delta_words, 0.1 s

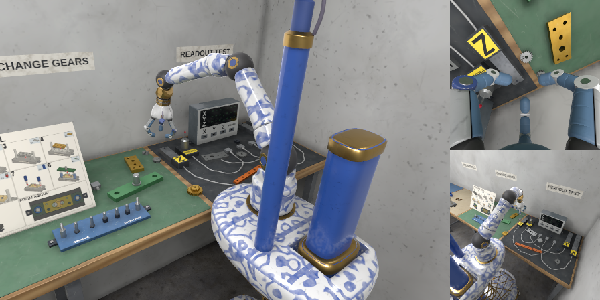R -239 575 1232, -12 99 10, -92 -15 36, 48, tips 0 -32 133, 28 16 133, -28 16 133. Base. Camera 704, 3 45 89, 100 -7 0

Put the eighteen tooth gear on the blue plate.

R left 19 down 44 away 17 tipnear 5 tipright 6 open 1t500500500i500500500m500500500 B500500500
